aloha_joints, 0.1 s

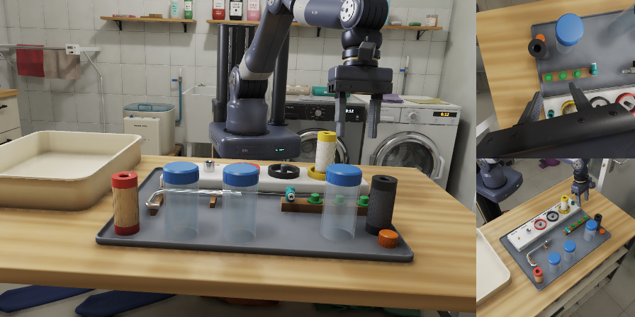R joints -6 52 44 -5 73 14, 703 55 166, 20 -5 -98, -12 -99 3, 53. Torso joints 513. Camera 1370 -334 318, -93 22 -28, 22 98 3
[-0.110, 0.905, 0.763, -0.079, 1.275, 0.246, 0.48, 0.513]

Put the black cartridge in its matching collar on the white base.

[-0.121, 1.019, 0.599, -0.140, 1.204, 0.343, 0.48, 0.513]
